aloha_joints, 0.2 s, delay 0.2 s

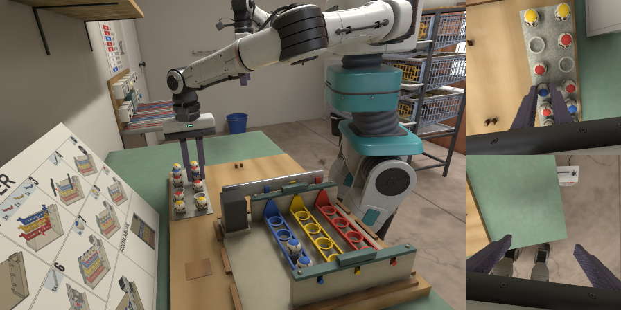R joints 95 28 -79 101 -83 103 -106, 430 -95 247, 0 0 -100, 0 -100 0, 128. L joints 87 46 -103 75 -88 74 -41, 541 330 53, 0 0 -100, 94 35 0, 25. Torso joints 386. Base. Camera 323 987 396, 15 -91 -39, -99 -13 -7
[1.513, 0.806, -1.804, 1.306, -1.536, 1.294, -0.719, 0.19, 1.656, 0.493, -1.372, 1.765, -1.449, 1.789, -1.848, 1.00, 0.386, 0.000, 0.000, 0.000]

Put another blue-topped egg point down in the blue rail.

[1.616, 0.882, -1.834, 1.400, -1.501, 1.350, -0.712, 0.17, 1.659, 0.491, -1.371, 1.764, -1.445, 1.793, -1.847, 1.00, 0.384, 0.000, 0.000, 0.000]
